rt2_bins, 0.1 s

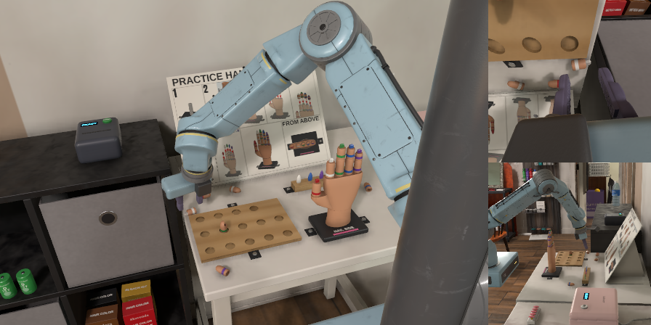R 565 261 47, 26 4 -96, -20 98 -1, 37. Base. Camera -216 359 608, 83 -23 -51, -28 -96 -3

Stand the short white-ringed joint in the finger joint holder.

0 128 128 128 128 128 128 124 128 128 128
